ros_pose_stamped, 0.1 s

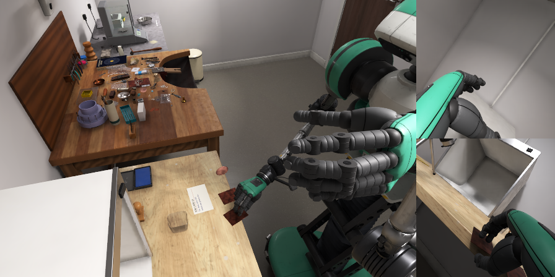R 438 -55 4, 57 30 -77, 68 36 64, 28, tips 15 26 124, 24 68 125, 6 68 126, -10 40 66, -21 39 60. L 499 266 660, 86 -50 -11, -50 -81 -31, 96, tips 15 12 123, 21 -106 124, 4 -106 125, -13 -107 122, -28 -104 102. Camera 645 467 854, -13 -74 -66, -97 22 -5
right_pose: {position: {x: 0.4385, y: -0.0550, z: 0.0040}, orientation: {x: 0.487, y: 0.805, z: 0.291, w: 0.176}}
right_gripper: {position: 0.0276}
right_thumb: {thumb_x: 0.0149, thumb_y: 0.0255, thumb_z: 0.1242}
right_index: {index_x: 0.0238, index_y: 0.0681, index_z: 0.1255}
right_middle: {middle_x: 0.0060, middle_y: 0.0682, middle_z: 0.1255}
right_ring: {ring_x: -0.0098, ring_y: 0.0404, ring_z: 0.0662}
right_little: {little_x: -0.0214, little_y: 0.0390, little_z: 0.0596}
left_pose: {position: {x: 0.4986, y: 0.2663, z: 0.6597}, orientation: {x: 0.679, y: -0.304, z: 0.665, w: 0.069}}
left_gripper: {position: 0.0960}
left_thumb: {thumb_x: 0.0150, thumb_y: 0.0120, thumb_z: 0.1231}
left_index: {index_x: 0.0211, index_y: -0.1057, index_z: 0.1242}
left_middle: {middle_x: 0.0040, middle_y: -0.1062, middle_z: 0.1253}
left_ring: {ring_x: -0.0126, ring_y: -0.1069, ring_z: 0.1215}
left_little: {little_x: -0.0281, little_y: -0.1044, little_z: 0.1022}

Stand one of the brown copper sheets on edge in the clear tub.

right_pose: {position: {x: 0.4386, y: -0.0552, z: 0.0040}, orientation: {x: 0.487, y: 0.805, z: 0.291, w: 0.176}}
right_gripper: {position: 0.0212}
right_thumb: {thumb_x: 0.0149, thumb_y: 0.0295, thumb_z: 0.1242}
right_index: {index_x: 0.0238, index_y: 0.0640, index_z: 0.1255}
right_middle: {middle_x: 0.0060, middle_y: 0.0642, middle_z: 0.1255}
right_ring: {ring_x: -0.0098, ring_y: 0.0407, ring_z: 0.0661}
right_little: {little_x: -0.0212, little_y: 0.0390, little_z: 0.0596}
left_pose: {position: {x: 0.4987, y: 0.2662, z: 0.6595}, orientation: {x: 0.679, y: -0.304, z: 0.665, w: 0.069}}
